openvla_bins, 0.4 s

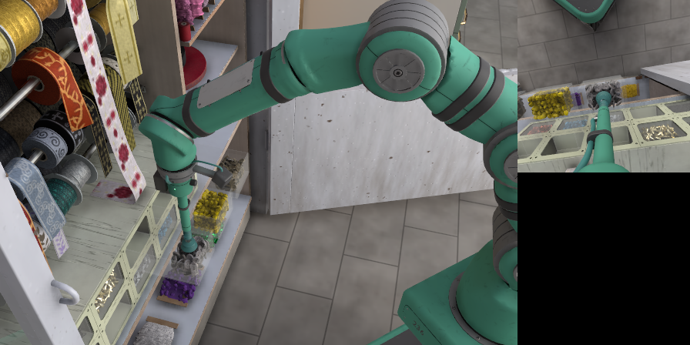R -139 147 1073, 0 72 69, -28 66 -69, 0. Camera 1566, -1 -72 -69

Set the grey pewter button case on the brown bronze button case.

128 123 123 128 128 128 0
